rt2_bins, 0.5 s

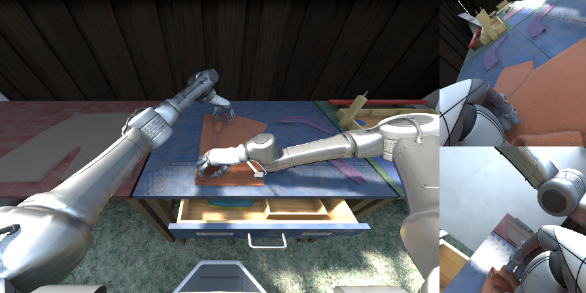R 453 46 833, 0 47 -89, 0 89 47, 28, tips 15 29 134, 25 73 135, 6 72 135, -11 73 131. L 793 -20 835, 0 -2 -100, -10 99 -2, 31, tips 15 -27 134, 25 -74 135, 7 -74 135, -11 -75 131. Base. Head 0 45. Camera 138 -1 1301, 70 0 -71, 0 -100 0

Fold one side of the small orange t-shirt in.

0 130 108 153 113 128 127 153 128 124 128 128 132 128 128 131 128 128 131 128 128 115 155 128 128 128 157 128 129 128 128 127 128 128 127 128 128 127 128 128 128 128 128 128
